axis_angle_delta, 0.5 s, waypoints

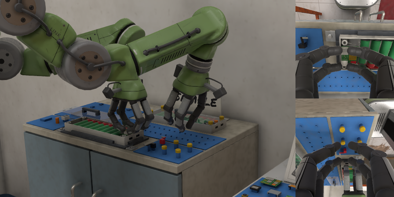R 421 -260 76, 0 35 -94, -100 1 0, 13, tips 18 -14 147, 18 14 147, -18 14 147, -18 -14 147. L 400 -112 29, 0 1 -100, 1 100 1, 7, tips 18 11 131, 18 -12 131, -18 -12 131, -18 11 131. Base. Camera -505 -939 427, 74 63 -24, 64 -77 -4

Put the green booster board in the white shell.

right gripper: 1.2; thumb: 0.0 0.2 0.0; index: 0.0 -0.1 0.0; middle: 0.0 -0.1 0.0; ring: 0.0 0.1 0.0
left position: 0.0 0.0 -0.6; rotation: -0.96 -0.27 0.06 0.1; gripper: 0.0; thumb: 0.0 -0.4 -0.2; index: 0.0 0.9 -0.5; middle: 0.0 0.8 -0.4; ring: 0.0 -0.8 -0.5
base: 0.0 0.0 0.0
